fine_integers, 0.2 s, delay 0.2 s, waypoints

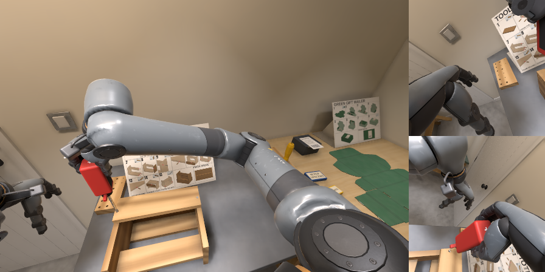R 507 41 350, 2 3 -100, 77 64 3, 35, tips 6 20 122, 26 71 124, 6 71 123, -14 43 56. L 555 189 246, 0 2 -100, -100 6 0, 96, tips 16 11 122, 29 -104 124, 6 -104 124, -18 -105 121. Base. Head -32 34. Camera 122 -48 649, 70 -44 -56, -53 -85 0
50689,4114,35010,13319,28379,557,3462,645,1979,12215,2568,7053,12431,560,7128,12318,-1361,4328,5572,55538,18886,24596,-21468,22759,137,9600,1645,1086,12246,2881,-10363,12429,560,-10434,12440,-1777,-10464,12142,0,0,0,-5609,5939

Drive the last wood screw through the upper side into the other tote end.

50814,4149,33727,13498,28449,364,1961,1992,6266,10609,2387,4854,11726,560,5313,11612,-1331,4181,5669,55752,18854,24465,-21494,22785,79,9600,1664,1081,12260,2843,-10372,12461,560,-10476,12431,-1798,-10489,12133,18,0,7,-5607,5939
